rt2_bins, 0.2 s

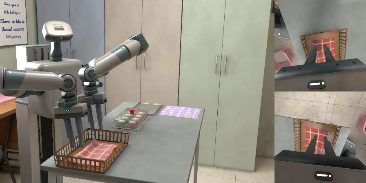R 506 -298 86, 14 8 -99, -93 -33 -16, 31. L 437 -103 88, 16 4 -99, 93 34 16, 31. Base. Camera 1389 -1148 569, -56 80 -21, 82 57 2

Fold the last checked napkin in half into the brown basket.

0 132 129 133 125 134 128 193 132 129 133 125 133 128 193 128 128 128
